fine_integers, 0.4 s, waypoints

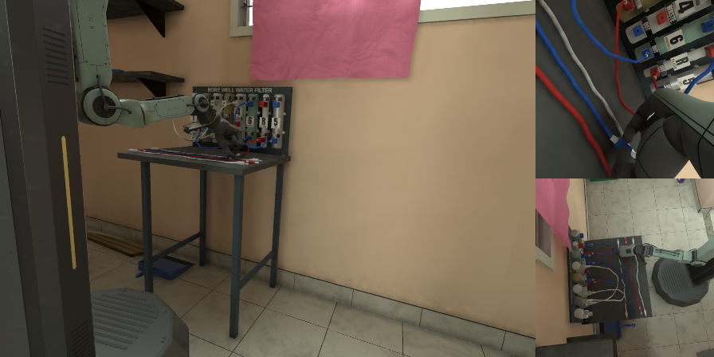R 540 -244 736, 5 -48 -87, 99 -12 12, 1, tips 23 41 129, 25 68 131, 8 54 76, -13 52 67. Base. Camera -565 -648 887, 95 23 -20, 24 -97 5
53972,-24380,73591,20425,17630,-4027,83,2307,4106,12923,2461,6797,13062,820,5400,7591,-1348,5196,6737,0,0,0

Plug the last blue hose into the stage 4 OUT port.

53954,-24663,73391,20487,17688,-4096,0,2307,4556,12674,2562,6396,12861,820,5301,7849,-1348,5096,6887,13,0,0
